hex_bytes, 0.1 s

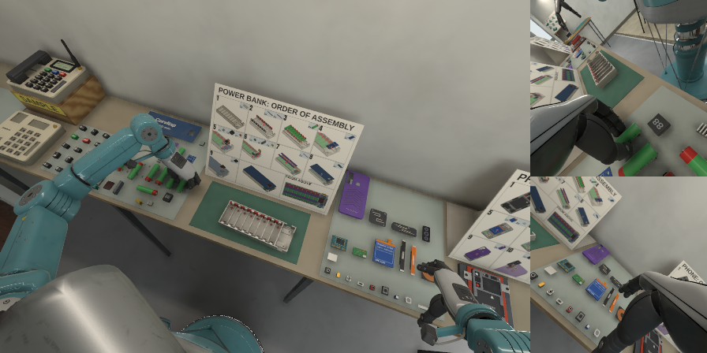R 381 613 76, 0 100 0, 33 0 94, 96, tips 15 -12 123, 21 106 124, 4 106 125. L -227 738 416, -19 98 7, -92 -21 34, 22, tips 15 -29 124, 21 -65 125, 4 -65 125. Base. Camera 1620, 4 86 52, 100 -5 0

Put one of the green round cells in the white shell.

800800800800800800000800800800800800800800800800800800800800800800CDE7FF7D780080081280B800827800800800800
